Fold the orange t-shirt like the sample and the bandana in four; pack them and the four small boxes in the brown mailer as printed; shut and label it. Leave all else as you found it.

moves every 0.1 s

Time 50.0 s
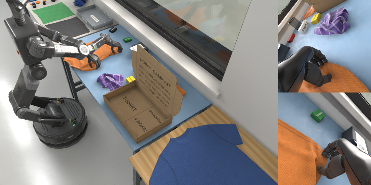C547 R448844697501600500582499557031t515523624i521569625m504571625r488571622l473573609e392783614 L404844642501600500405501532034t515478624i521428625m504429625r488428622l473426609e317802695

Ri500502500
Li499500500m500499500
Ri500501500r500497500l500496500 Lt500497500i500501500m500501500r500504500l500505500
Rt500509499i500497500m500498500r500494500l500494500 Lt501489498i500505499m500503499r500506500l500506500
Rt501517496i500492499m500496499 Lt501481495i500509498m500505499
Rt502522494i500489498m500494498 Lt502480495i500510498m500505499r500503500l500503500
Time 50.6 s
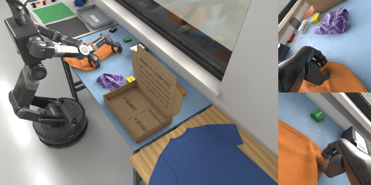C547 R448844697501600500582499557016t516535622i521564624m504568624r488565622l472568609e392783614 L404845642501600500405501532015t516464621i521435624m504433624r488434622l473431609e317802695

Rt502520493i499488497m500493498r500497500l500497500 Lt501484495i500509498m500505499r500503500l500503500
Rt501510497i500493498r500497500l500496500 L499500500t501493498m500504500r500503500l500503500
R498500499t500503499i500496499m500496500r500496500l500496500 Li499505499m500504500r500504500l500504500
Rt500501501i500497500r500496500l500497500 Lt500499500i499504500r500503500
Rt500498502i500498501m500499501l500497500 Lt500501501i500503500r500503500l500503500
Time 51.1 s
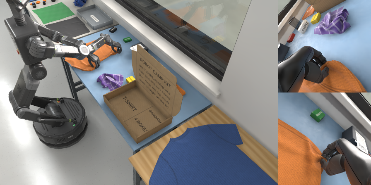C547 R448844697500600500582500557002t516543620i521559624m504562624r488560622l472563609e392783614 L404845642500600500405501532004t516458620i520439624m504438624r488438622l472436609e317803695

Rt500499501m500498500r500497500l500497500 Lr500503500l500503500
Rt499499501m500498500r500497500l500497500 Lt500500501
Ri500498499m500498500l500497500 Lt501494498i500505499m500502500
Rt499499501i500498500r500498500 Lt501492498i500506499m500503500r500501500l500501500
Rt500505498i500496499m500497500 Lt502485494i499510497m500505499r500501500l500501500
Rt501507498i500495499r500499500l500499500 Lt502485494i499511497m500505499r500502500l500502500
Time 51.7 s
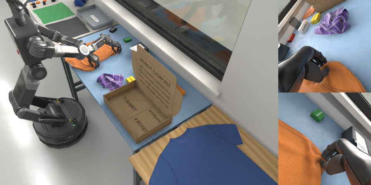C547 R448844697500600500582499557002t516541622i521557624m504559624r488556622l472558609e392783614 L404845642501600500405501532003t516458621i521440624m504440624r488441622l472440609e317802695

Rt502514494i499492497m500495498r500499500 Lt502480491i499514495m500507498r500502500l500502500
Ri499491497r500498500l500499500 Lr500502500l500502500
Rt503520491i499487495m500494498l500499500 Lt503478489i499516494m501507497r500502500l500502500
Rt503520490 Lt503477489m501508497r500502500l500502500
Rt503522489i499485494m501495498r500499500l500499500 Lt503477488i500517494r500502500
Rt503523489i499484494m501494498r500499500l500498500 Ll500501500
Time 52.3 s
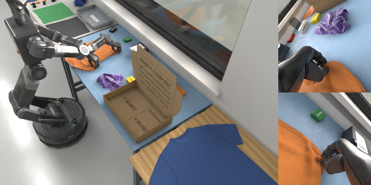C547 R448844697500600500582500557000t515544621i520557624m504555623r488554622l472556609e392783614 L404844642501600500405501532001t516457622i521441625m504442624r488445622l472443609e317802695

Lt503476488i500518493m500509497r500502500l500501500
Rt504523488i500483493r500498500
Rt504524488i500482493m500493497l501498500 Ll500501500
Lt502475487i498518493m501509496r500501500l500502500
Rr500499500
Rr500499500
Rm501493497l500499500 Li499519493
Ri496482492
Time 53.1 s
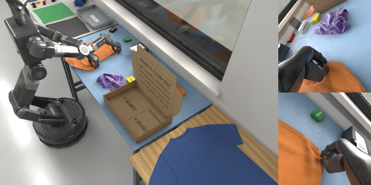C547 R448844697500600500582499557000t516545621i524557625m504554624r488551622l473553610e392783614 L404844642501600499405501532001t516458622i520441625m504443625r488447622l472446609e317802695

Rt503523487 Lt503474487r500501500
Rr500499500 Lm501509496
hold
R499501499 L499501500
R500500499 L499498499m500510496
R502498498 L500493497
R504495497 L500487495i500520492l500501500
R506492497 L500483493t503473487r500501500
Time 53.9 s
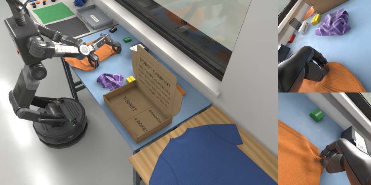C547 R449844696500600500582500557000t517546621i524557625m504554624r488550622l473552609e392782613 L404842641500600500405500532001t517458622i522441626m504444625r488448622l472446609e318802694

R506490498 L499480493e508492501
R506488499 L498478494500501500500t501472486
R506488499 L496477496501503500500m500510495r500501500l501501500
R505488500500500499500 L493477497500504500500t501472485
R506488501498500498500 L492477498500505500500
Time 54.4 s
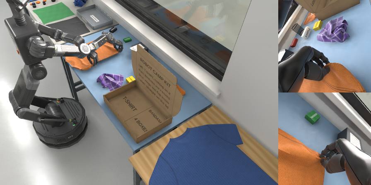C547 R453839695500600500582500557000t517546621i524557625m504554624r488550622l473552609e394779614 L403831638500600500406500535000t518458623i526442626m503444625r488449622l473448610e321798696

R506487503 L492478500500505500500
R504487503498500498500 L493480501500505500500
R502488502497500498500 L493482503500505501500
R500489502496500497500 L492484505500504501500
R498491503496500497500 L491484507500503500500r500501499
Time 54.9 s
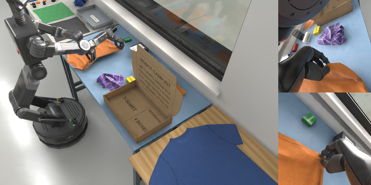C547 R456833697504600494582500557000t517546621i524557625m504553624r488550622l473552609e393774618 L400821639500600500410500543000t518458623i526442626m503444625r488449622l473448609e322795700

R496491505497500497500 L489485509500503500500
R494491507496500497500e497488511 L487486512500503500500
R492493509496500497500e494486515 L487487514499503500500
R492492510496500497500e490487518 L486488515500503500500
R491494510497500498500e488488519 L486490515500503500500
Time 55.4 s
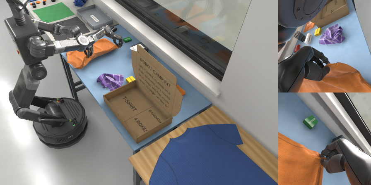C547 R453829701509599487582500557000t517546621i524557625m504553624r488550622l473552609e391769624 L394814646501600500412500548000t518458623i526442626m503444625r488449622l473448609e318792707

R491495509497500498500e487489518 L487493514
R493495507498500498500e488490516 L489495512500502501500
R495496504e491493512 L492497507
R497498501499500499500e494496507 L497497503
Re497498503
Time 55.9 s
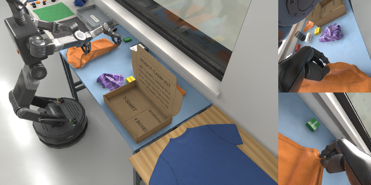C547 R450828704512598484582500557000t517546621i524557625m504553624r488550622l473552609e386765631 L389812652500600500414500551000t518458623i526442626m503444625r488449622l473448609e314792712

hold
hold
hold
hold
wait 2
R498498500501500499500 L496499502
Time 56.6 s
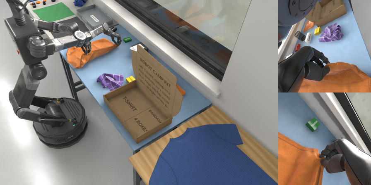C547 R450828704512598483582499557000t517546621i524557625m504553624r488550622l473552609e386765631 L389812652500600500414500551000t518458623i526442626m503444625r488449622l473448609e314792712

R497499502502499498500 L493499506500501500500
R495499503502499497500 L490500510500502500500
R493499504503499497500 L488502513500503500500
R492501505503498496500e506505492 L486503515500503500500
R492502505503498495500e505503493 L485504517500503500500
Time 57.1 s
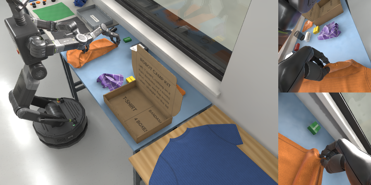C547 R448829707518598488580492559000t517546621i524557625m504553624r488550622l473552609e389768627 L383813659500600500416500554000t518458623i526442626m503444625r488449622l473448609e307792717

R491501507504498495500e504503495 L485505518500503500500
R491502507504498496500e502504497 L485505518500503500500
R492503507504498496500e500504499 L486506516500503500500
R492503506504499495500 L486506516500503500500
R492503506503499495500 L486507516499503499500
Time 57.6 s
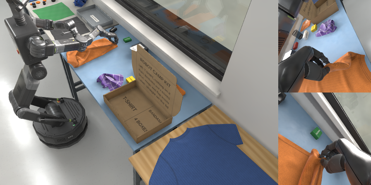C547 R444830712527596496578481560000t517546621i524557625m504553624r488550622l473552609e390770624 L376817668501600500419501559000t518458623i526442626m503444625r488449622l473448609e296792723

R492504507503498495500 L485508516498502498500
R491505508504498495500 L485511515498501498500
R491505509504498496500 L486512515498502498500
R492506508504498496500 L487513515498502497500
R493507507504498495500 L487514514498501497500
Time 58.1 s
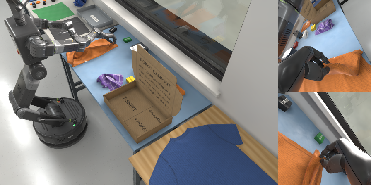C547 R439834717535594503573471561000t517546621i524557625m504553624r488550622l473552609e387773626 L369824677506600495422507562000t518458623i526442626m503444625r487449622l473448609e281792727

R494508505504498495500 L488515511498501498500
R494507504504498495500 L489516511499502498500
R496507503504498496500 L490517510499503498500
R496507503504497496500 L491518508498503498500
R498507501504497496500 L493518507498502498500
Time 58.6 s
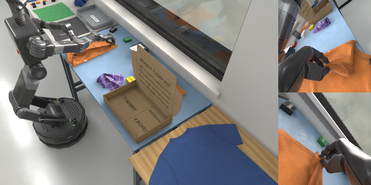C547 R437838720542590511568461562000t517546621i524557625m504553624r488550622l473552609e384777626 L364833683510599492425513565000t518458623i526442626m503444625r487449622l473448609e270792728

R498506500504497496500 L494517505498502498500
R499504499 L495514503
R500502499502499498500 L496510501500501499500
L498505500500501500500
R501500498 L499501499
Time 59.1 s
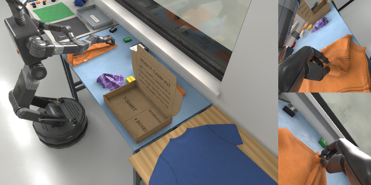C547 R436840721545588515565456562000t517546621i524557625m504553624r488550622l473552609e383780625 L362839685511599490426515566000t518458623i526442626m503444625r487449622l473448609e266793728

hold
hold
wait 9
R502497496499501500500 L502496496500500500500
R504496495 L505493493499500499500
R505495494498501500500 L508490490498499498500
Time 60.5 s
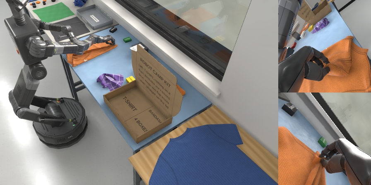C547 R437840720545588514565457562000t517546621i524557625m504553624r488550622l473552609e384780625 L364837684512599489427517566000t518458623i526442626m503444625r487449622l473448609e267793727

R506494492497502500500 L510488488498499498500
R507493491496503500500 L512487486498499497500
R507493490496503501500 L514486485497498497500
R507493490496503501500 L515487484497498496500
R508494489496503500500 L515488484497499496500
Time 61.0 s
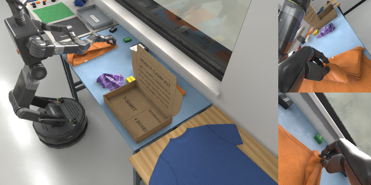C547 R441837715545589505569462562000t517546621i524557625m504553624r488550622l473552609e387778623 L371831677519597485426524563000t518458623i526442626m503444625r488449622l473448609e272795725

R507495490496502500500 L515489484497499497500
R507495490496502500500 L515490485497498497500
R507495490496503501500 L515491484497498496500
R507495490497503501500 L515493483497498496500i494520492
R506495489497502501500 L515494483497498496500
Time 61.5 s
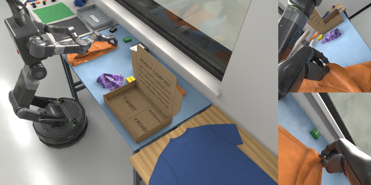C547 R444835710544590497572467561000t517546621i524557625m504553624r488550622l473552609e389776622 L380827669525595480426532559000t517457623i524441626m503445625r488450621l473448609e279799722

R506495489497502501500 L516494483498499496500
R507496490497502502500 L516494483498499496500i497521491m502510496
R507497490497502502500 L516494483497498496500
R507497489497502501500 L515496482497498497500
R507497489497502501500 L515496482498499497500t501471485m500510495r500501500l500501500
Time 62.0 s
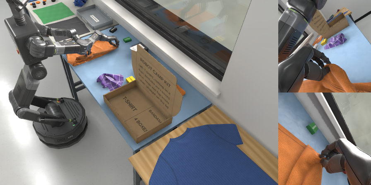C547 R448834705541591490575472560000t517546621i524557625m504553624r488550622l473552609e392775620 L389824659532592476427540555000t518458623i529443626m505444626r488450621l473448609e286803716

R507497490497502501500 L515497482498499496500i491518492
R507498490498502502500 L514498482498498497500
R507498490498501502500 L513500481499498498500i493520491
R507499489 L513501481500498499500i498522491
R507500490499500501500 L514503481500498500500
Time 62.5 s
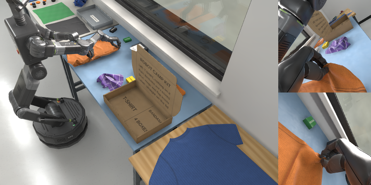C547 R452834699538591486577477560000t517546621i524557625m504553624r488550622l473552609e394774617 L397825650536590475427544552000t515456622i518441626m503445625r488451621l473449609e293807708

R507501490499500501500 L513504481500498500500
R507500490499500501500 L512504482500498500500
R505501491499500501500 L510505485
R504501493499500501500 L508504488500499500500m501510495
R502500496 L506502491
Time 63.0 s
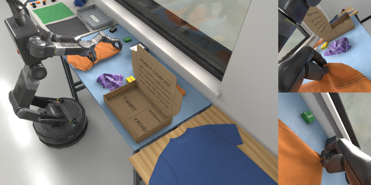C547 R455835695537592485577479560000t517546621i524557625m504553624r488550622l473552609e396774614 L403827642536590475425543550000t515456622i518441626m503445625r488451621l473449609e299810700

R501499498 L503500495500499499500
hold
hold
L499499500
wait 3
L498500500
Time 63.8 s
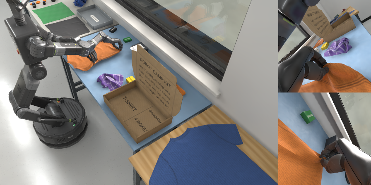C547 R456835695537592485577479560000t517546621i524557625m504553624r488550622l473552609e396775614 L403828641536590476425544550000t515456622i518441626m503445625r488451621l473449609e300810698

R498498500
L499499500
hold
hold
R498499501 L497498502
R496499503500500499500 L495498506
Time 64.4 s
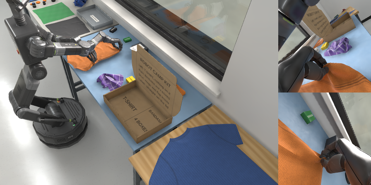C547 R455835695537592485577479560000t517546621i524557625m504553624r488550622l473552609e396775614 L403828642536590476425544550000t515456622i518441626m503445625r488451621l473449609e299810699

R494499505500500497500 L492498510500501499500
R493499507500501496500 L489498513499502498500
R492499508500501496500 L487498516499502498500
R490499510500501495500 L487498517499502498500
R490499509501501495500 L487498517499502498500
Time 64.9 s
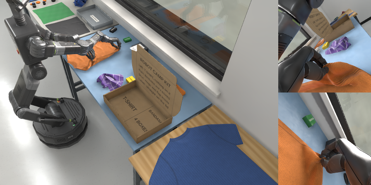C547 R452835699542589484576474559000t517546621i524557625m504553624r488550622l473552609e392775619 L398827649538589474428546551000t515456622i518441626m503445625r488451621l473449609e293808706

R490499509501500495500 L487499517498502499500
R492500508501500495500 L487500517498502499500
R492500508501500495500 L487501517499502498500
R492500508501500495500 L487503517499502498500
R492500508501500495500 L487505516499502499500
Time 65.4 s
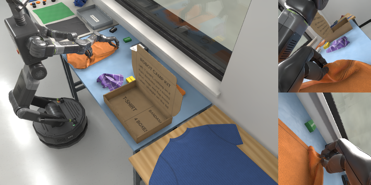C547 R448835705550585486574466559000t517546621i524557625m504553624r488550622l473552609e387777623 L391828659540587470431550553000t515456622i518441626m503445625r488451621l473449609e284805715

R492501507501500495500 L488505516499502499500
R492501507501499495500 L488505516499502499500
R492501508501499495500 L487505516499502499500
R493501507502500496500 L487506515499503499500
R492502508502500496500 L487506515
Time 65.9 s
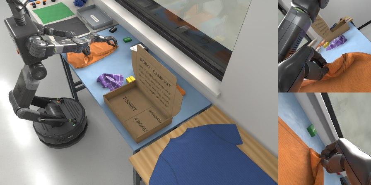C547 R444836709558581488570459558000t517546621i524557625m504553624r488550622l473552609e380778629 L384831668541585467435553554000t515456622i518441626m503445625r488451621l473449609e276802719

R492502508501499496500 L488507514500502500500
R492502507501499497500 L489507514500502500500
R493502505502499498500 L490506511500502500500
R495502503501500498500 L492505509501502500500
R497500501 L495504506
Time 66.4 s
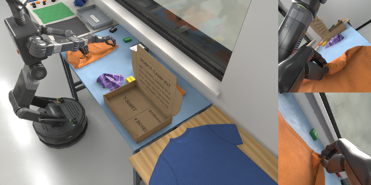C547 R441838713562578490567454558000t517546621i524557625m504553624r488550622l473552609e370779635 L378835675540585465437553557000t515456622i518441626m503445625r488451621l473449609e270801720

hold
R500498499
L500499498
R499499499
Re507501495
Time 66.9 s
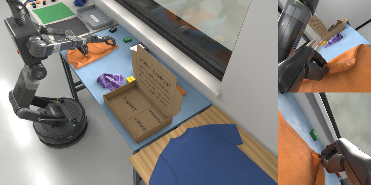C547 R440838714562578490567454558000t517546621i524557625m504553624r488550622l473552609e366778637 L378836676539585465437552557000t515456622i518441626m503445625r488451621l473449609e270801720

Re508501495
Re503500498
Re499499500 L500498499
Re499500499
Re499500499
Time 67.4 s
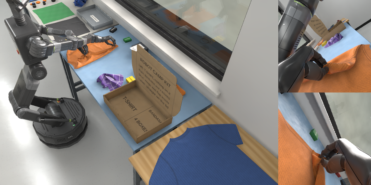C547 R440838714562578490567454558000t517546621i524557625m504553624r488550622l473552609e369778636 L378835676539585465437553557000t515456622i518441626m503445625r488451621l473449609e270801720

Re499500499
Re499499500
Re499499500
Re499500499
Re499500499
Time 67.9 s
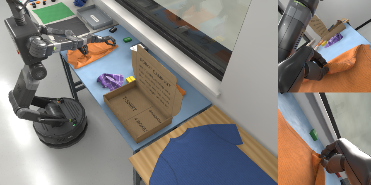C547 R440838714562578490567454558000t517546621i524557625m504553624r488550622l473552609e369779636 L378835676539585465437552557000t515456622i518441626m503445625r488451621l473449609e270801720

Re499500499
Re499499500
Re499499500
Re499499500
Re499500499
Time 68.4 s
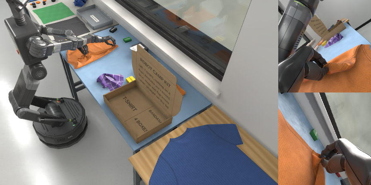C547 R440838714562578490567454558000t517546621i524557625m504553624r488550622l473552609e369778636 L378835676539585465437552557000t515456622i518441626m503445625r488451621l473449609e270801720

Re500500499
Re500500499
Re499499500
Re499499500
Re499499500
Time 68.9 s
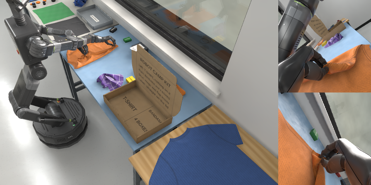C547 R440838714562578490567454558000t517546621i524557625m504553624r488550622l473552609e369778636 L378835676539585465437553557000t515456622i518441626m503445625r488451621l473449609e270801720

Re499500499
Re499500499
Re499500499 L500499498
Re499499499
Re499499500
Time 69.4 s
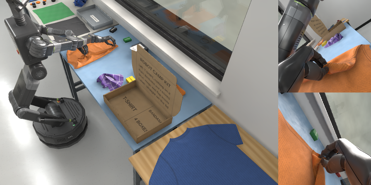C547 R440838714562578490567454558000t517546621i524557625m504553624r488550622l473552609e369779636 L378835676539585465437552557000t515456622i518441626m503445625r488451621l473449609e270801720

Re499499500
Re499500499
Re499500499
Re499500499
hold
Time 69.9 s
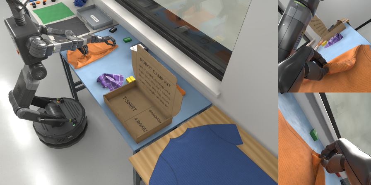C547 R440838714562578490567454558000t517546621i524557625m504553624r488550622l473552609e369779636 L378835676539585465437553557000t515456622i518441626m503445625r488451621l473449609e270801720

L499499500
R501499497501499503500 L498501505501501502500
R502500496503498506500 L497503510502502503500
R505500494503498507500 L497504512503502503500
R503500494503498507500 L496504512504502503500r500501500
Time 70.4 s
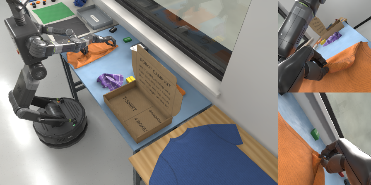C547 R441839713557582493569457558000t517546621i524557625m504553624r488550622l473552609e377779631 L377837679536587466436549560000t515456622i518441626m503445625r488451621l473449609e270800722

R502499495502498507500 L495504513504502504500
R503500495502498507500 L495504511504502505500
R503501496502498508500 L496505508508502508500
R503501496501498507500t502522488 L497505505511501511500t504473486
R501500498501498505500t501515493i496487495m500496498r500502500l500502500 L498502502510500509500t503481492i502517494m501507497r500497500l499498500
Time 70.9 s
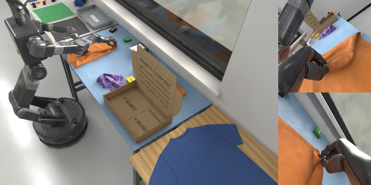C547 R442840711546589498572465560000t517546621i524557625m504553624r488550622l473552609e384779625 L374840686523594477433533567000t515456622i518441626m503445625r488451621l473449609e273795726

Rt499499500i497496498m500502500r500507500l500505500 L499500501506499506500t501497499i502508497m501501499r500493500l500495500
R499498499500500500500t499489503i498502500m500506501r500507500l498509500 L498499501504500504500t500508502i502501499m501496500r500493500l500493500
Rt499487503i498502500r500508500l499507500 L498499501504500504500i502502499m501497500r500493500l499493500
Rt500485503i498506500m500508501r500507500l500506500 L498499501504500504500t499511501i502497499m501493500r500492500l499492500
Rt500493501i499504500m500504500l501504500 L499499500504500504500t499506500i501498499m500497500r500496500l500496500
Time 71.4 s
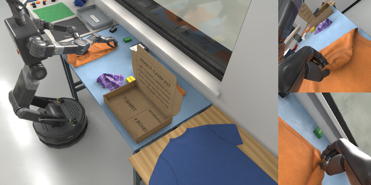C547 R442840711544590498572466560011t515534624i521560625m504560625r488560622l472562609e385779624 L373841687514598485430521569008t515465625i521442625m504441625r488441621l472440609e276793728

R500498498t500495500i500505500m500505500r500505500l501506500 L499499500504500503500t500506500i500494500m500495500r500494500l501494500
Rt500498500m500502500 L499499500504500503500t500501500i500497500m500498500r500497500l501497500
Rt500496500i500505500m500504500r500505500l500505500 L498499500504500504500t500504500i500494501m500495500r500494500l500494500
R500497498i500503500 L498499501504500504500t500502500i500497500m500497500r500497500l500497500
R500493498500500502500t500496500i500504500m500504500r500504500l500504500 L496500504505500505500t500504500i500496500m500496500r500497500l500496500
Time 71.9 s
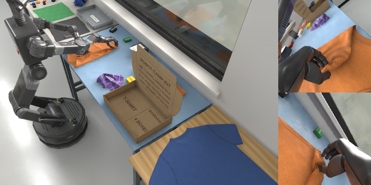C547 R442840711544590498572466560023t515528624i521567625m504566625r488567622l472569609e385779624 L372841688508599493429511570022t515471624i521435626m504435625r488434621l472432609e278791729

R501489497500499504500t500497500 L493501507507500507500m500498500
R501487496501499505500t500496500i500503500m500503500r500503500l500503500 L492502509507500507500t500503500i500498500m500498500r500498500l500497500
R500486495501499505500l500502500e514492490 L492501510507500507500i500498500m500498500r500498500
R498484492502498506500m500502500 L489500512505500505500
R496482488502497506500i500501500r500501500l500501500 L488498514504500503500t500501500i499499500r500498500l500499500
